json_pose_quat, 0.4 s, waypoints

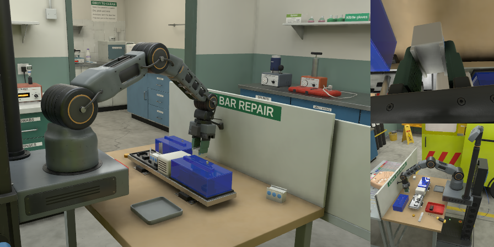R 601 121 84, -14 -2 -99, 18 -98 0, 32. Base. Camera -241 -951 513, 57 79 -23, 81 -58 2
{"arm": {"position": [0.601, 0.121, 0.084], "rotation": [0.005, 0.993, 0.089, -0.071], "gripper": 0.032}, "base": [0.000, 0.000, 0.000]}

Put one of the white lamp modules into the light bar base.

{"arm": {"position": [0.544, 0.171, 0.165], "rotation": [0.033, 0.935, 0.348, -0.061], "gripper": 0.026}}
